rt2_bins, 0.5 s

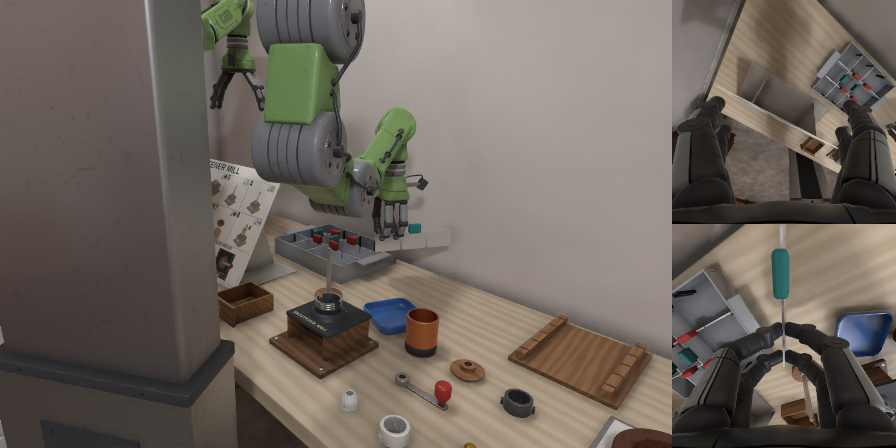R 498 -269 134, 2 1 -100, -86 -52 -2, 0, tips 18 -6 145, 18 6 145, -18 6 145, -18 -6 145. L 689 198 416, 0 0 -100, 0 -100 0, 126, tips 18 74 147, 18 -74 147, -18 -74 147, -18 74 147. Base. Camera -523 -378 475, 93 22 -30, 24 -97 2

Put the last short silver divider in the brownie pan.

0 152 211 128 126 130 189 255 128 128 128 128 128 128 128 128 128 128 128 128 128 128 128 128 128 128 0 128 128 128 128 128 128 128 128 128 128 128 128 128 128 128
